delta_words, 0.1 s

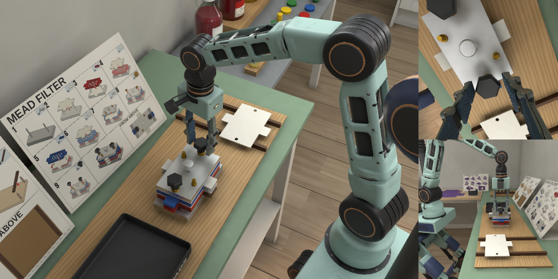R -17 894 840, 0 100 0, -78 0 63, 52. Base. Camera 1824, 0 73 69, 100 -1 0

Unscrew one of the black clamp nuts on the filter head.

R cw 28 close 40
